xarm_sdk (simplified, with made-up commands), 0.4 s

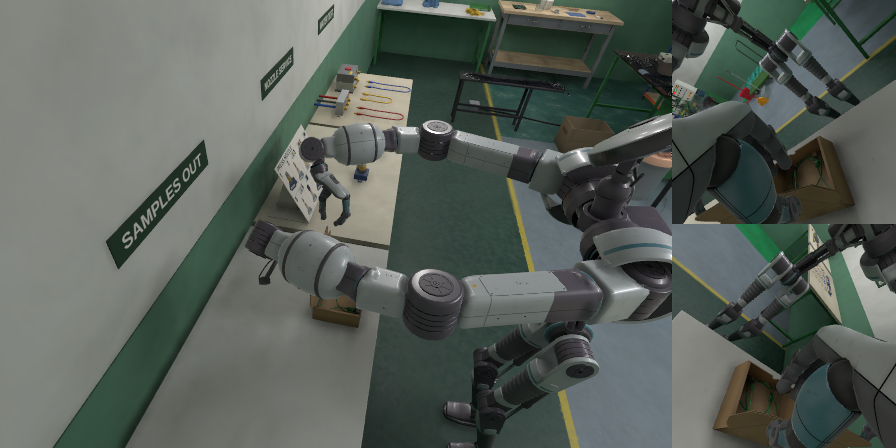R 783 -150 259, 8 33 -94, -97 24 0, 36, tips 22 30 153, 30 86 155, 6 86 154. L 787 149 256, 7 -33 -94, 97 24 -1, 36, tips 22 -30 153, 30 -86 155, 6 -86 154. Base. Camera 603 927 1166, 11 -75 -65, -98 -19 6
right.set_servo_cartesian([783.3, -150.3, 259.3, -179.9, 20.0, -103.9])
right.set_gripper_position(258)
right.move_thumb(21.5, 29.7, 152.9)
right.move_index(29.6, 86.1, 154.5)
right.move_middle(5.7, 86.4, 154.0)
left.set_servo_cartesian([786.7, 149.2, 255.5, -179.4, 19.9, 103.8])
left.set_gripper_position(256)
left.move_thumb(21.6, -29.9, 153.1)
left.move_index(29.7, -86.1, 154.6)
left.move_middle(5.7, -86.2, 154.3)
base.move(0.0, 0.0, 0.0)

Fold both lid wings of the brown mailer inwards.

right.set_servo_cartesian([782.1, -137.6, 223.2, -180.0, 19.9, -104.0])
right.set_gripper_position(186)
right.move_thumb(21.6, 34.6, 152.9)
right.move_index(29.6, 79.7, 154.6)
right.move_middle(5.7, 80.8, 154.0)
left.set_servo_cartesian([784.8, 135.8, 219.4, -179.4, 19.8, 103.8])
left.set_gripper_position(176)
left.move_thumb(21.7, -35.3, 153.1)
left.move_index(29.7, -79.2, 154.7)
left.move_middle(5.7, -79.6, 154.4)
base.move(0.0, -0.1, 0.0)
